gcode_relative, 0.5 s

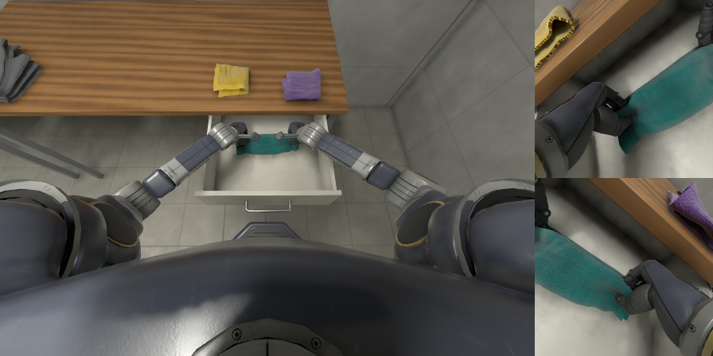R 535 -105 666, -1 9 -100, 100 7 0, 9, tips 19 38 123, 21 64 126, 4 61 126, -13 58 121, -28 57 110. L 535 100 666, 0 -9 -100, -100 7 -1, 8, tips 17 -38 123, 21 -62 126, 3 -60 126, -13 -57 121, -28 -56 110. Base. Head 0 69. Camera 86 0 1378, 36 0 -93, 0 -100 0

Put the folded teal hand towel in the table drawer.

T1 G91 G1 X0.4 Y0.0 Z-0.4 A0.0 B0.0 C0.0 S80.6
T1 M100 (thumb) -3.1 -57.2 4.8
T1 M100 (index) 0.3 35.3 2.8
T1 M100 (middle) -0.2 30.0 1.1
T1 M100 (ring) -0.1 26.8 -0.3
T1 M100 (little) 2.0 24.9 -2.3
T2 G91 G1 X0.4 Y0.0 Z-0.4 A0.0 B0.0 C0.0 S84.4
T2 M100 (thumb) -2.7 57.3 5.2
T2 M100 (index) -0.5 -43.2 1.6
T2 M100 (middle) 0.1 -37.3 0.1
T2 M100 (ring) 0.9 -33.1 -1.5
T2 M100 (little) 1.4 -28.6 -1.9
